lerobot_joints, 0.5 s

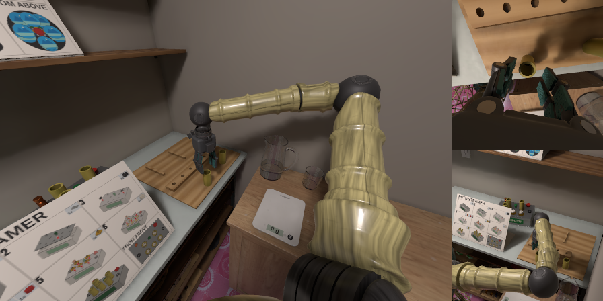R joints 134 60 48 120 -72 -79 50, 616 -319 120, -1 0 -100, 0 -100 0, 53. Torso joints 537. Base. Camera 121 -54 574, 66 -50 -56, -60 -80 0
{"j1.pos": 134.1, "j2.pos": 60.4, "j3.pos": 48.5, "j4.pos": 119.8, "j5.pos": -72.3, "j6.pos": -79.2, "j7.pos": 49.9, "grip.pos": 48, "t1.pos": 536.7, "forward.pos": 0.0, "left.pos": 0.0, "turn_left.pos": 0.0}

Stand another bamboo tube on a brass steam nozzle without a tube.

{"j1.pos": 132.8, "j2.pos": 60.3, "j3.pos": 47.0, "j4.pos": 120.5, "j5.pos": -74.1, "j6.pos": -76.9, "j7.pos": 50.5, "grip.pos": 48, "t1.pos": 536.7, "forward.pos": 0.0, "left.pos": 0.1, "turn_left.pos": 0.0}
